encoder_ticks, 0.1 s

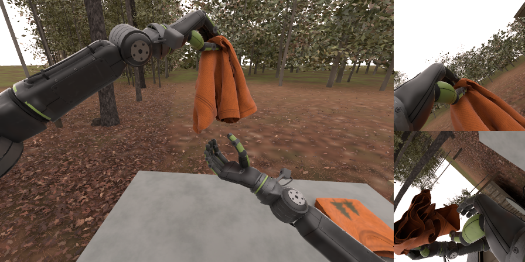R joints 50 35 -48 104 148 -7 92, 553 -24 414, 25 48 84, 48 70 -53, 48, tips 15 15 124, 21 79 125, 4 79 125, -13 79 121, -28 81 109. L joints 116 28 -78 73 86 -18 19, 621 3 662, 64 -63 -43, -31 30 -90, 0, tips 22 -44 122, 21 -61 128, 1 -50 126, -13 -47 122, -28 -49 109. Torso joints 395. Base. Head 5 22. Camera 116 8 621, 92 8 -38, 9 -100 0
2616,2444,1501,3234,3735,1974,3091,48,15,15,124,21,79,125,4,79,125,-13,79,121,-28,81,109,3372,2372,1156,2875,3028,1840,2260,0,22,-44,122,21,-61,128,1,-50,126,-13,-47,122,-28,-49,109,395,0,0,2048,2105,2299

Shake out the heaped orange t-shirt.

2644,2436,1488,3225,3702,1971,3164,48,15,15,124,21,79,125,4,79,125,-13,80,121,-28,81,109,3373,2371,1157,2873,3032,1839,2256,0,22,-81,99,19,-25,112,5,-38,119,-13,-47,122,-28,-49,109,394,0,0,2048,2105,2301
